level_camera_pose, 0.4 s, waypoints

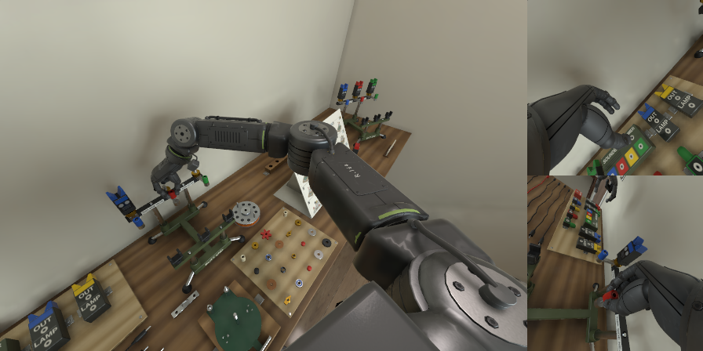R -266 428 382, 1 100 -2, -95 1 -30, 9, tips 13 28 105, 20 50 106, 5 50 106, -9 36 47, -18 35 43. L -550 432 47, 0 100 -1, 63 -1 -78, 44, tips 12 -11 105, 20 -67 105, 6 -68 105, -8 -34 55, -18 -33 50. Base. Head -30 43. Camera 1473, 0 68 73, 100 0 0
R433607346501600498405501470009t500500500i500500500m500500500r500500500l500500500 L363608262500600499563499422044t500500500i500500500m500500500r500500500l500500500 B500500500 E500500

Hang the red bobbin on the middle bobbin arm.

R434610346501600498405501470000t501513496i499493498m500493497r500499500
